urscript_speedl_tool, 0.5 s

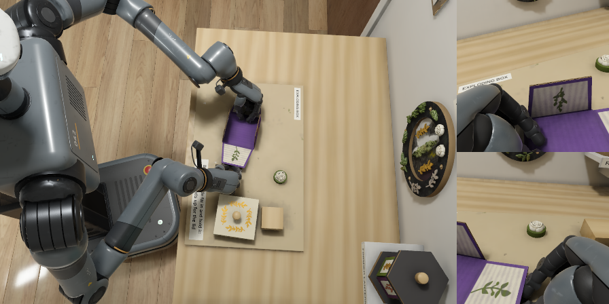R 19 1154 301, 12 86 49, 93 9 -37, 0, tips 17 36 124, 24 56 125, 6 44 75, -13 40 67. L 67 1155 470, -12 89 -43, -99 -13 0, 0, tips 17 -36 123, 24 -56 125, 6 -44 75, -13 -40 66. Base. Camera 1181, 1 96 29, 100 -1 0

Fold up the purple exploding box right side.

speedl(in_tool([0.098, -0.017, -0.037, 0.06, 0.17, 0.01]), a=5) # right
rq_move(255) # right
set_thumb([0.000, 0.000, 0.000]) # right
set_index([0.000, 0.000, 0.000]) # right
set_middle([0.000, 0.000, 0.000]) # right
set_ring([0.000, 0.000, 0.000]) # right
speedl(in_tool([0.000, 0.000, 0.000, 0.00, 0.00, 0.00]), a=5) # left
rq_move(254) # left
set_thumb([0.000, 0.000, 0.000]) # left
set_index([0.000, 0.000, 0.000]) # left
set_middle([0.000, 0.000, 0.000]) # left
set_ring([0.000, 0.000, 0.000]) # left
set_base([0.000, 0.000, 0.000])
